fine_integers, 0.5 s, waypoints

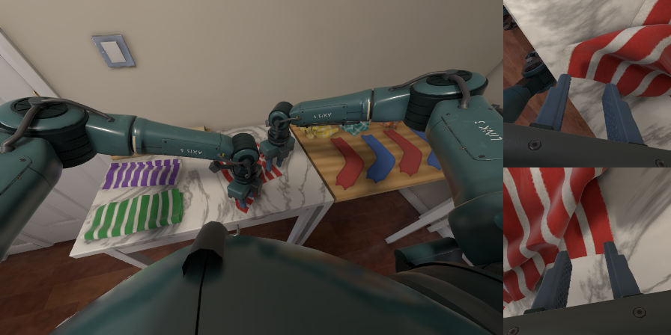R 497 -179 889, 0 1 -100, 31 -95 -1, 34. L 377 -55 889, -1 -1 -100, 77 -64 0, 34. Base. Head -11 49. Camera 106 -16 1353, 65 -13 -75, -20 -98 0
49669,-17935,88931,-30951,-4903,6,3426,37733,-5465,88922,28427,13301,-136,3407,0,0,0,-2003,8505

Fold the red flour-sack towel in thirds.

49068,-18026,85485,-30954,-4901,19,3426,37650,-4868,85407,28019,14019,-231,3407,1,-10,-1,-1998,8506
